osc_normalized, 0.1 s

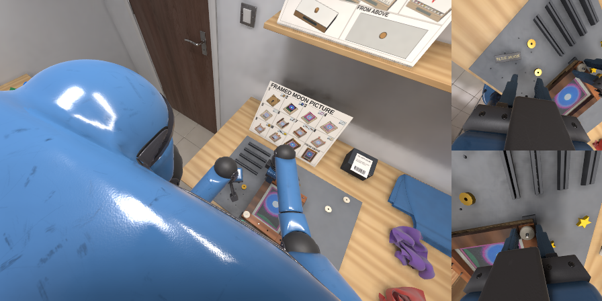R 471 105 59, -1 0 -100, 99 10 -1, 38. L 314 217 124, 25 3 -97, 65 -75 14, 38. Base. Camera 80 46 862, 38 35 -86, 68 -74 0

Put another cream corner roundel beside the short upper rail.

[0.000, -0.009, 0.050, 0.000, 0.000, 0.000, 0.08, 0.000, 0.000, 0.000, 0.000, 0.000, 0.000, 0.20, 0.000, 0.000, 0.000]
